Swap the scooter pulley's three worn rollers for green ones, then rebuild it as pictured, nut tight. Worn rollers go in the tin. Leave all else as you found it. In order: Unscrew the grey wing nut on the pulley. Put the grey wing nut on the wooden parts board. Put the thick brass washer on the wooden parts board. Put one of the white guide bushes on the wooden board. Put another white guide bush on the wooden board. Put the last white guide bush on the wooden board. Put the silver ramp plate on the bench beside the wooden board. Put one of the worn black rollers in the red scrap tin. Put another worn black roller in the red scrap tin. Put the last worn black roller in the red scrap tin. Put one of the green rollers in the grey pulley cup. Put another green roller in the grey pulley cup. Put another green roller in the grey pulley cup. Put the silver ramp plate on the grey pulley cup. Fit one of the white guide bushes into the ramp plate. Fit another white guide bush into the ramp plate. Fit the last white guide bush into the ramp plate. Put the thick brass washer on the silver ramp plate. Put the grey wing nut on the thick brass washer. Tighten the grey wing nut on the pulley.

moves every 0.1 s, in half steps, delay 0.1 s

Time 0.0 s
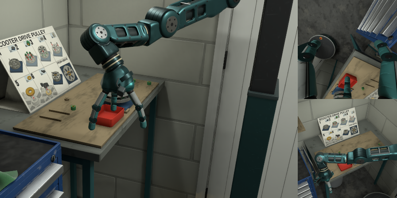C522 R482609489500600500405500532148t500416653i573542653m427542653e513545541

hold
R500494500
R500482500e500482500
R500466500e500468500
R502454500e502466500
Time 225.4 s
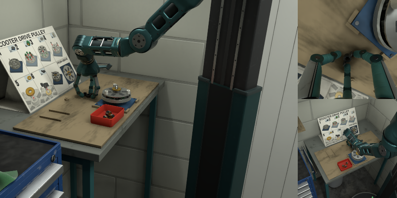C522 R441639612500600500484500401038t500473652i524514652m477513652e498566572

hold
Rt500503500i498499500m501499500
Rt500508500i493496500m506496500
Rt500511500i490494500m509495500
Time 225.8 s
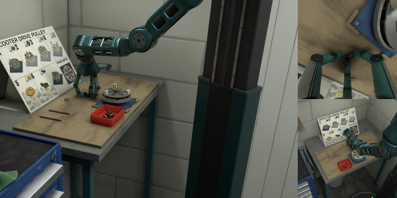C522 R441639612500600500484500401036t500474652i523513652m477513652e498566572

Rt500505498i493496498m506496498
Rt500515493i481489490m518489490
Rt500522488i474485482m526485483
Rt500524487i474485482m525486483
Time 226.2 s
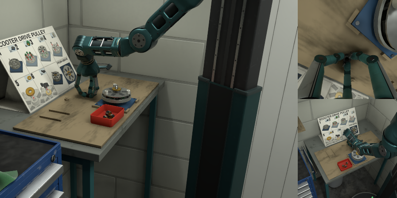C522 R441639612500600500484500401016t500482651i514508650m487508650e498566572

R502500499i474485482
R502494499i474484481
R502486499t500520489i476485484m520488487
R512468493500490500500t500516492i482488489m514491492
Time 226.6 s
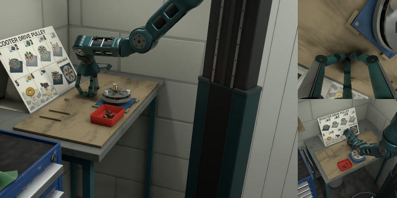C522 R441638612500600500484500401015t500483651i514508650m488507649e499566572

R526454486500476500500i482488489
R545446476500462500500t500517492i480487488m516490491
R559442472500452500500t500520490i478485485m519488488
R569440466500444500500t500522488i475484482m521487486
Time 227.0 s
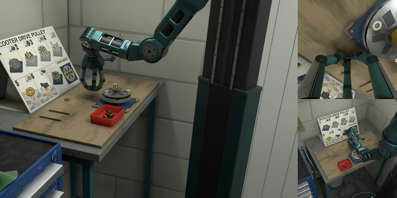C522 R448628608500600500504500400015t500483651i514508651m488507650e509574568

R573442463500438500500t500523487i474483481m522486485
R578448462498436500500t500522488i475483482m521487486
R575454463499436498500t500521488i476484483m520488487
R564468469500444498500i477484483m519488487
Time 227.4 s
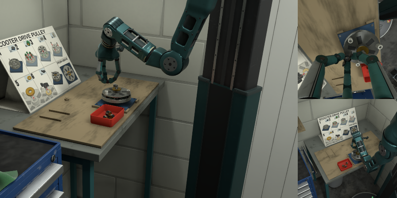C522 R464616601499600500548500412015t500484651i514508651m488507650e527583562

R545488478500460500500t500520489i477484484m519488488
R526500488498478500500i478484484m518488488
R510502494t500514493i485488490m511492494
Ri486488491m510493494
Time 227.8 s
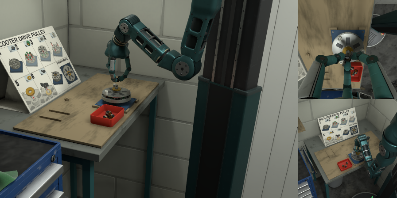C522 R473614596500600500568500427015t500483651i514508651m488507650e538585558

Ri486488491m510493494
R500500502500500500500i486487491m511492494
Ri486487491m510492494
Ri486487491m510492494
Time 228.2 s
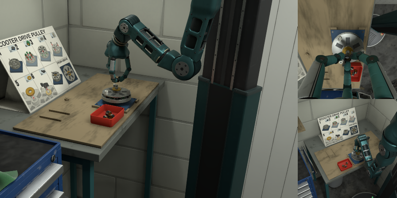C522 R473614597500600500568500427015t500483651i515508651m487507650e538585558

Rt501514493i487487491m510492494
Ri487487491m510492494
Ri487487491m510492494
Ri487487491m509492494
R500500498i487487491m509493494
R501502496t501514493i487487491m509493494
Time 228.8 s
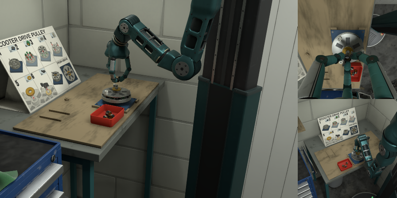C522 R473614597500600500568500427016t500483651i515508651m487507650e538585558

R501508496t501514493i487487491m509493495
R500514498t501514493i487486491m509492495
R500518500t501514493i487486491m509492495
R500518500i487486490m509492494
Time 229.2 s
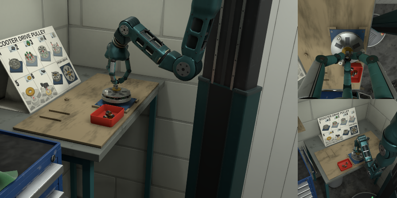C522 R473616596500600500568500427016t500483651i515508651m487507651e539585557

R502516500i487486490m509492494
R502516500i487486491m509492495
R500512500i487486491m509492495
Rt501515492i487486491m509492495
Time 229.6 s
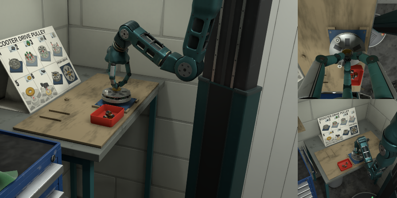C522 R473620596500600500568500427016t500483652i514508651m487507651e541586557

Rt501515492i487486490m509492494
Rt501516492i486485490m510492494
Rt501516492i486485490m510492494
R500500500500514500500t501516491i486485489m510492494
R500502500500536500500t501516491i486484489m509492494
R500502500500550500500t501516491i486485489m509492494
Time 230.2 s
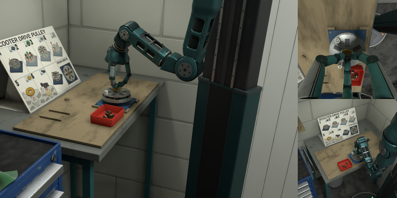C522 R473620596500600500565500424016t500483651i514508651m487507651e541586557

R500500500500556500500t501517490i485484488m511491493
R498500500500542500500t501520489i481482486m515489491
R498500500500518500500t501522487i480481484m516488489
Rt501522487i479480483m517487488
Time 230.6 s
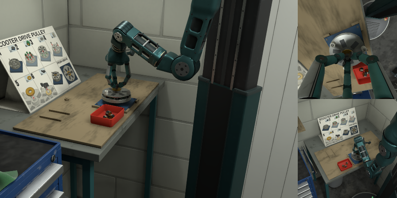C522 R473620596499600500535500406015t500483651i514508651m487507650e537585557

Rt501524486i477479481m518487487
R500500500500500498500t501522487i477482482m517487488
Rt500511494i489490493m508494495
Rt500499500i500500501m500500501
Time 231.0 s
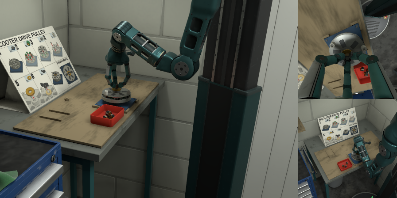C522 R473620596500600500533500406015t500484651i514508651m488507650e537585557

Rt500499500i501500500m499501500
Rt500499500i501501500m499501500
R500502500t500499499i502501499m498501499
Rt500498500i503501500m497502500
Rt500489500i509505500m489506501
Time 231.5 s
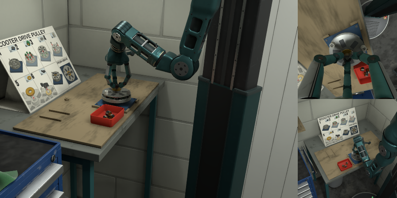C522 R473620596500600500533500406020t500480651i517510651m485508650e537585557

Rt500483501i517510501m484509502
Rt500481501i518510501m482510502
Rt500482501i517510501m482510501
Rt500482500i515509500m483510500
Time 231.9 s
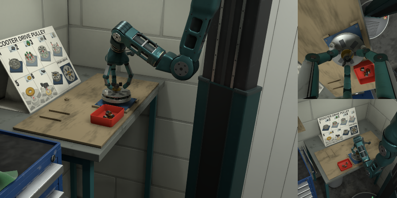C522 R473620596500600500533500406058t500462652i533519652m469518652e537585557

Rt500482500i516509500m483510500
Rt500483500i515509500m484509500
hold
hold
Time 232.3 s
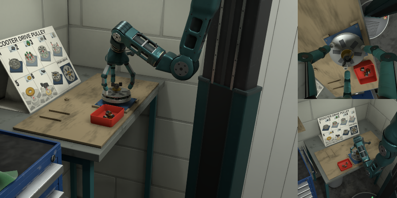C522 R473620596500600500533500406102t500440652i551529652m449529653e537585557

hold
hold
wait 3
R491498510
R477496527
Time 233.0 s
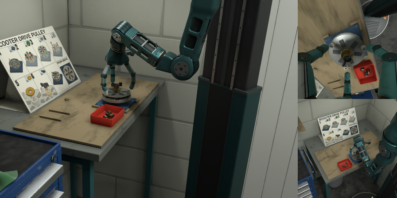C522 R473620596500600500533500406109t500437652i554531652m446531653e537585557

R465496539
R459496539
R456496526
R456498510
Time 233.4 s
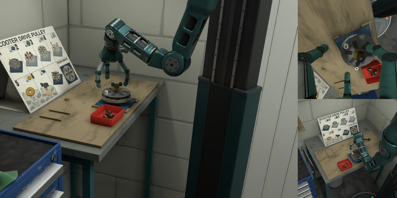C522 R465619604500600500533500406109t500437652i554531652m446531653e529583561

R469498498
R488498497
hold
R500500500
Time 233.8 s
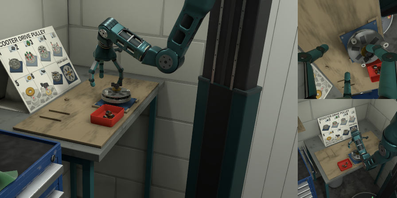C522 R460619604500600500533500406109t500437652i554531652m446531653e523581563

hold
R503500497
R509500490
R513500483
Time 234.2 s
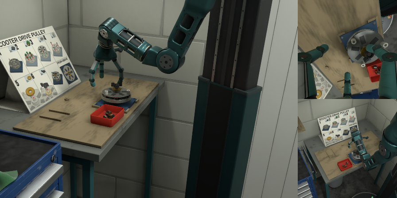C522 R460619604500600500533500406109t500437652i554531652m446531653e524581563

R512500478
R505502472i502501500
R492500465
R480500464i502501500
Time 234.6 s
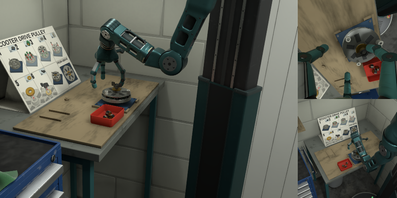C522 R462619599500600501534501406110t500437652i555532652m446531653e526582561

R468500471
R463500484i498499500
R461500498
R469500515i494497501
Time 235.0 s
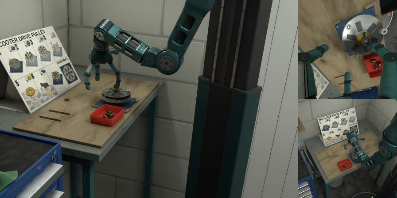C522 R456619595500600501534500406113t500437652i560535652m446531653e523581560

R481500528i493496501
R493500535i492495501
R509500539i492495501
R523502533i497498501
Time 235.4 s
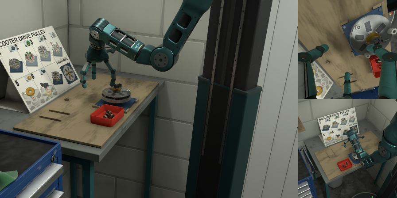C522 R452619600500600500533500406109t500437652i555532652m446531653e518579563

R534502527
R540502514i502501500
R538502497i504502500
R532502481i506503499
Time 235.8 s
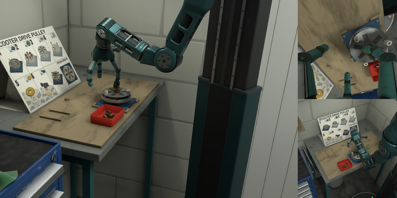C522 R458619604500600500533500406105t500437652i549528653m446531653e522581564

R520502470i507504499
R505502462i508505499
R490502458i508504499
R476500465
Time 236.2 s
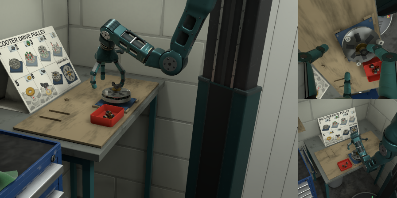C522 R461619599500600501534501406110t500437652i556532652m446531653e526582561

R466502473
R463500491
R466500506i496498501
R472500520i494496501
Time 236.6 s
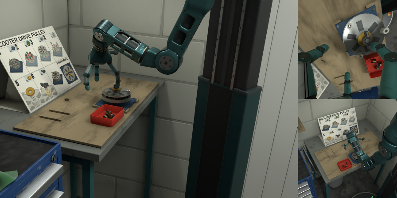C522 R455620595500600501534500406115t500437652i562536651m446531653e522581560

R484500529i492495501
R499500535i490494501
R514500541i491495501
R526500535i496498501
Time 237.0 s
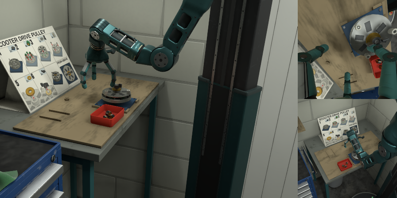C522 R452620600500600500533500405110t500437652i556532652m446531653e518579563

R537500526
R541502508
R537504491i504502500
R529504476i506503500
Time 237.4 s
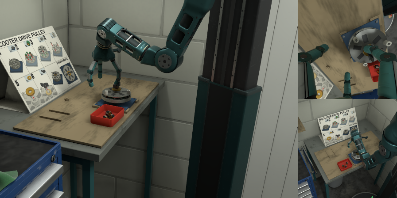C522 R459619604500600500533500406105t500437652i549528653m446531653e523581563

R517502467i508504499
R500502461i509505499
R484502459i506504499
R473502466
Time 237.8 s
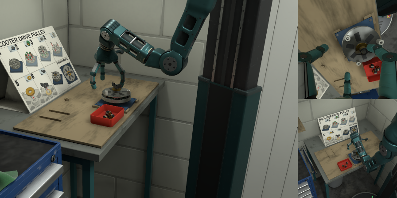C522 R461620598500600501534501406111t500437652i557533652m446531653e526582561

R465502477
R462500495i497499500
R466500510i495497501
R478500523i493496501
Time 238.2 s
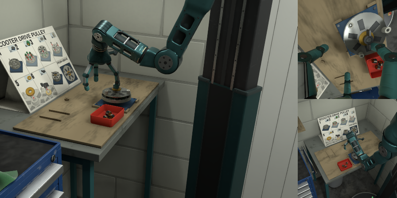C522 R454620595500600501534500406115t500437652i562536651m446531653e522581560

R490500532i491495501
R505500536i491495501
R519500540i493496501
R529500532i497498501
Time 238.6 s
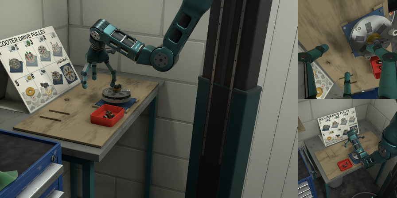C522 R453620601500600500533500405109t500437652i554531652m446531653e519579563

R538502520
R541504502i503502500
R536504487i505503500
R525502473i507504500
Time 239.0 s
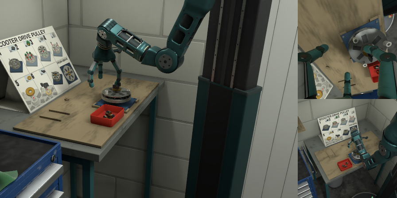C522 R459620604500600500533501406105t500437652i548528653m446531653e523581563

R513502464i508505499
R496504458i509505499
R482502458i506503499
R471502468
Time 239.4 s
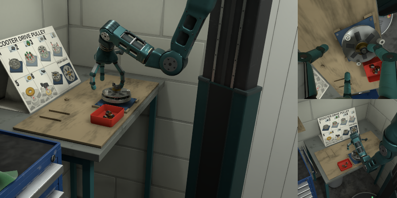C522 R461620598500600501534501406112t500437652i558533652m446531653e526582561

R463502482i499500500
R463500499i496498500
R469500515i494496501
R481500526i492495501
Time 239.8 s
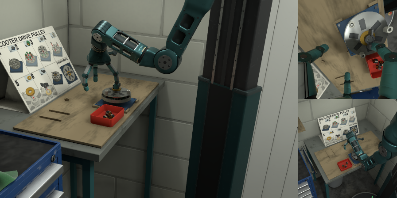C522 R454621595500600500534500406115t500437652i562536651m446531653e521581561

R494498533i491495501
R511500538i491495501
R524502537
R534502527
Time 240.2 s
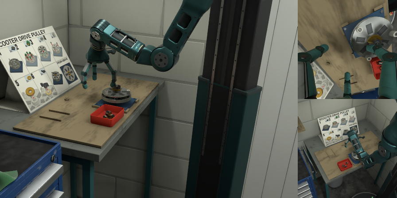C522 R453620601500600500533500405108t500437652i553531652m446531653e519580563

R540502514i501501500
R538502497i504502500
R532502481i506503500
R523504475i507504500
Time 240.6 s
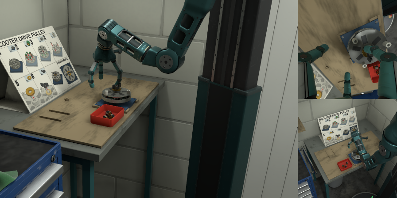C522 R460620604500600500533501406105t500437652i549528653m446531653e524581563

R513504472498500500500i509505500
R507504473i510506500
Ri510506499
hold
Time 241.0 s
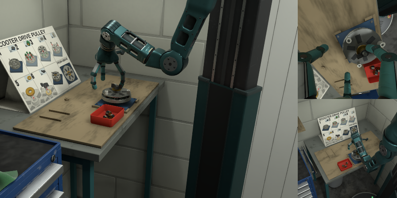C522 R462620601500600500534501406109t500437652i554531653m446531653e527583561

hold
hold
R504502493
R507500498
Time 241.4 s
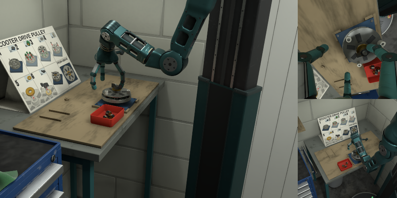C522 R461621600500600500535500406110t500437652i556532653m446531653e527583561

R509500504t500505500i501501499m502499500
R518502501500500500500t500510500i493496500m507496500
R526502494500494500500t500513500i490494500m510494500
R529502491500482500500t500508500i489494500m510494500
